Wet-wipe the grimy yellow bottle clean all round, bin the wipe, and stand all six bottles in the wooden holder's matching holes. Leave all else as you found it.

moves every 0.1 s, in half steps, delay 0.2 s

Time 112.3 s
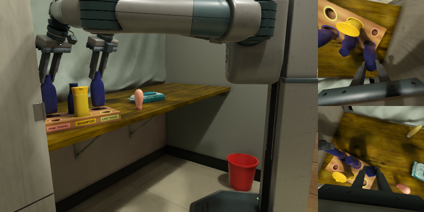C512 R430525508467592522556500583036e491459568 L390525478461590517460500408035e467474399

R504528501 L503528503
R503530503 L503528503
R501528502 L502528501
R502526501 L502524501
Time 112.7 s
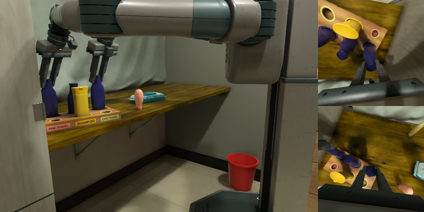C512 R430530507467592522556500583036e490462568 L390530478460590517460500408035e467477398

R504520501 L502518501
R504514501 L502512501
hold
hold
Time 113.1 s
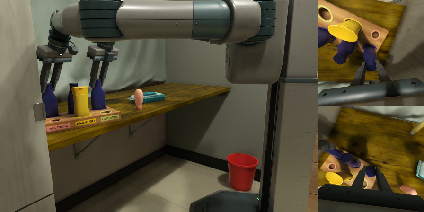C512 R430534507467592522556500583036e490465568 L390534477461590517460499408035e467479398

L503498503
hold
hold
hold
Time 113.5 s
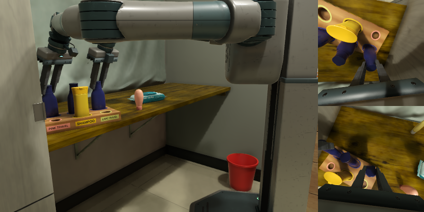C512 R430536507467592522556500583036e490466568 L390535477461590517460500408035e467480398

hold
hold
L501496502
hold
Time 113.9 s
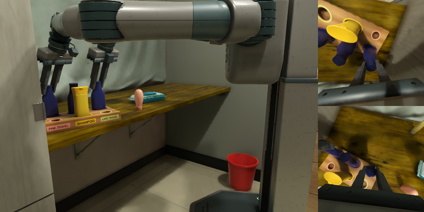C512 R430536507467592522556500583036e490466568 L390536478461590517460499408035e467480398

hold
R502498501500500500520
hold
hold
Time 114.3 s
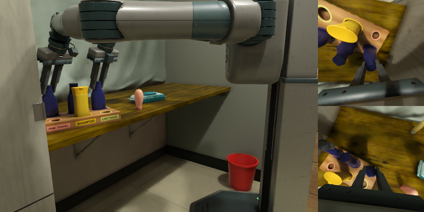C512 R430535507467592522556500583036e490466568 L390536478461591517460500408035e467480398

hold
R504496501
R504492501
R504480501
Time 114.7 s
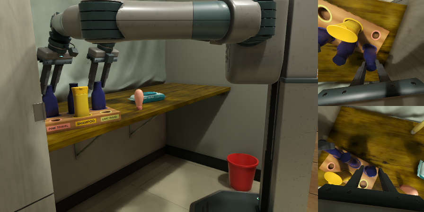C512 R430535507468592522556500583056e490466568 L390535478461590517460500408035e467480398

R506464502
R497452510500496500528 L502496501500500500520
R483448526500494500500
R462454556500490500500 L504494501
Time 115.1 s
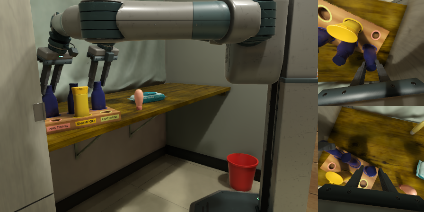C512 R430533507467592522556500583056e490464568 L390536478461590517460500408035e467480398

R444468586499486502500 L506488502
R433482617499484502500 L508474500500502500500
R438490639499482502500 L512458501499504502500
R446494655499480502500e537506601 L522442504495512503517
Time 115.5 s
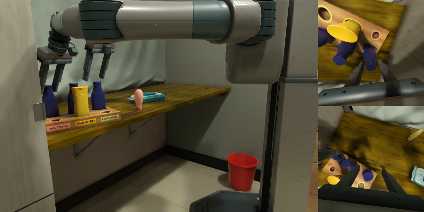C512 R425526514467592520552500586084e492461573 L390535478461590517460500408055e467480398

R458496663499478502500 L534430511489522503500
R465496669501478502500 L550422522481540507500
R469498670501478502500 L565422536475558510500e499446512
R473502671501480502500 L576430547468574512500
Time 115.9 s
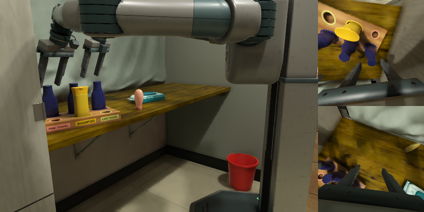C512 R415525537464592516542500591084e497461589 L392527478461590517455497411072e468476397

R477504670501480502500 L587442554463584513500
R483510670501480502500 L595458561461588514500
R492516668499478502500 L601474564461590514500
R501522666499480502500 L606484568463592515500
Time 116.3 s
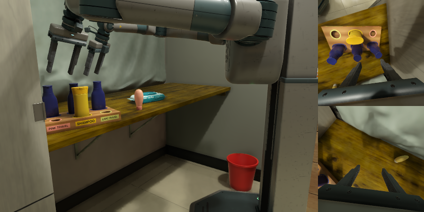C512 R410525565462592512531500595084e506464605 L403516485461591517427481435072e468467398

R509528666499480502500 L608492568463592513500
R510530654501480502500 L608496568463592513500
R509530635501482502500 L608498568463590513500
R505528603 L608500568463590515500e495468559
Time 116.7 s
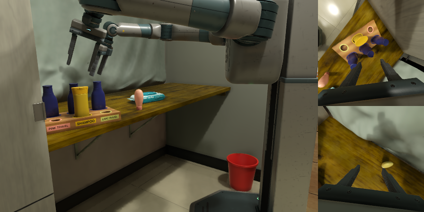C512 R408529592460591507519501598084e515469618 L420513496462591517408464484072e467462403

R500524568502492501500 L608500568463590515500
R498520537 L607504566463592515500
R498512516 L605514563463592513500
R499506504 L601524562463592513500
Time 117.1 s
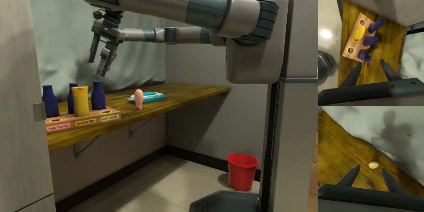C512 R409534611459591504511501599084e521473625 L437512508463591517417459539072e466457411

L599538562463592513500
L597548561465592513500
L595556561465592513500
L596560559465592513500
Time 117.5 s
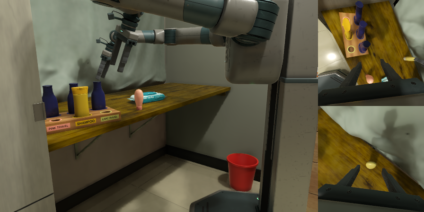C512 R409536613459591504510500599084e521474625 L453516518464592516452467582072e466454423

L595562556465590513500
L589558555467586514500
L576554547472576511500
L560546539479560509500e510506565
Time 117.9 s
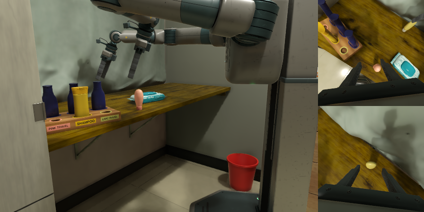C512 R409536613459591504510500599084e521475625 L468526529465592516502484599072e466455437

L539538525486540507500e506510545
L521526514493524504500
L509518506
hold
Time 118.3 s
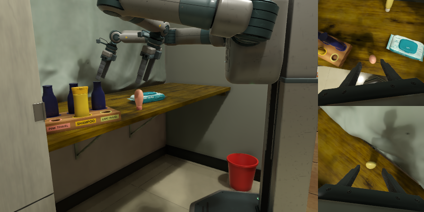C512 R409536613459591504510500599084e521475624 L478534536466593516539498592072e467456449

L500504500
hold
hold
hold
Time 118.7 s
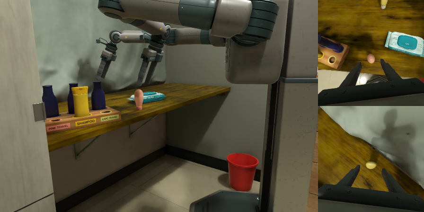C512 R408536613459591504510500599084e521475624 L479537537466593516543500590072e467457451

hold
hold
R501496496 L501498496
R502496494 L500498494
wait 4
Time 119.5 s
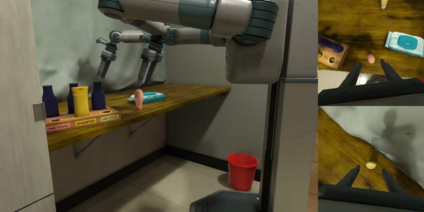C512 R408536613459591504510500599084e521474624 L479537537466593516543500590072e467457450

R499504498 L500506500500494500500
R494514498500498500500 L497514503500486500500
R487530501 L492530506500480500500
R481544503500498500500 L487544509500476500500
R476554504 L481556509500480500500
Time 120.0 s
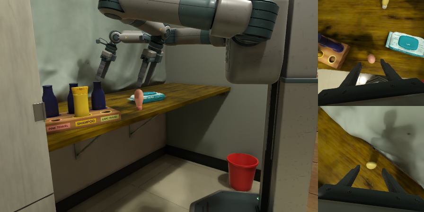C512 R408537612459591504510500600084e520475624 L479538537465593515541500591072e467458451

R473558501 L477560508500486500500
R473558499 L478558506
R477552500 L482552504
R484540498 L487538503
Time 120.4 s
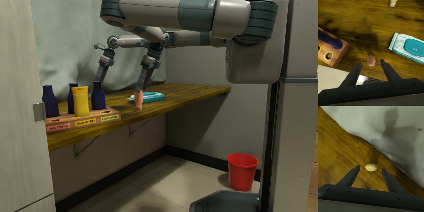C512 R404545613459591503509500600084e517479621 L476546539464593511530500595072e467464455

R490526499 L492526500
R494512498
hold
R501500498 L501500498
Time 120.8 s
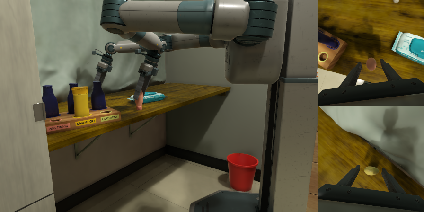C512 R401553613459591503509500600084e514484617 L473553539464593511529500596072e467469456

R502498499502500501460 L501498498500500500460
R502498499500500500460 L501498498500500500460
R502496499500500500465 L502498499500500500460
L502498499500500500490
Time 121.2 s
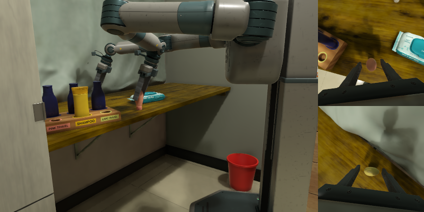C512 R400554613459591504509500600070e513484616 L473554539464593511529500596068e467470456

hold
hold
hold
hold
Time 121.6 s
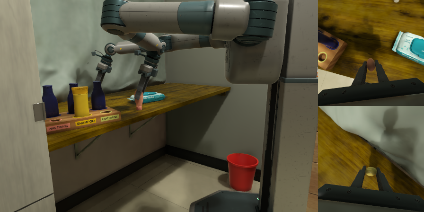C512 R400554614459591504509500600038e513484616 L473554539464593510529500596029e467469456

L498488485
L494472469500498500500
L486448444500494500500
L480424422500490500500
L475404400500488500500
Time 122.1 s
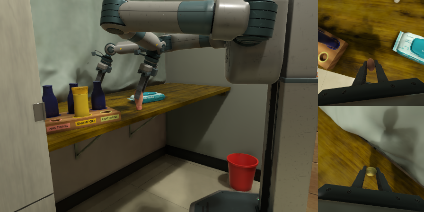C512 R400554614459591504509500600036e513484616 L472553538464593510529500596028e466468454

L471392385500486500500
L469384376500486500500
L468384373500486500500
L462390372500484500500e520432365
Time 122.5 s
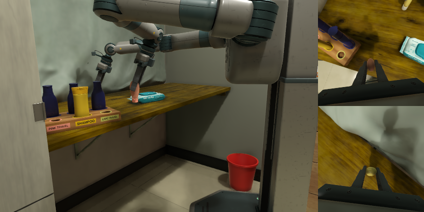C512 R400554614459591504509500600036e513484616 L468539524464593509523500597028e465459440

L452404371498484499500
L433428370498484499500
L417452370498484499500
L400474370500484500500
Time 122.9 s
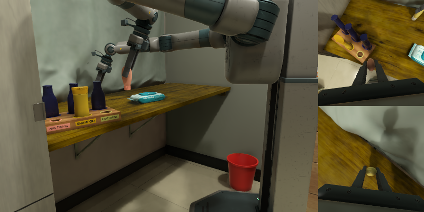C512 R400554614459591504509500600036e513484616 L462522504463593506515500599028e468448418

L390486369500486500500e530520380
L384494369500486500500e532524390
L382496369499486502500e532524403
R502498499 L381498371499484502500
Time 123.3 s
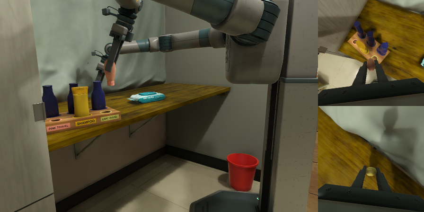C512 R400554614459591504509500600036e513484616 L447516483463593503507500600028e472448396

L384502378499484502500
L387514397499484502500
L391532427498486501500
L398558472498486501500
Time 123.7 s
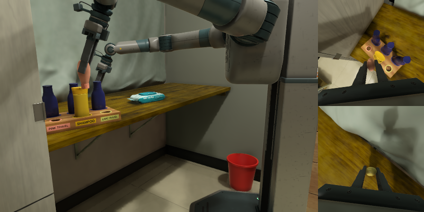C512 R400554613459591504509500600036e513484616 L428516462463593500498500600028e478452381

L406580512499486502500
L419592540499486502500
L435592549499488502500
L456578542e468536566
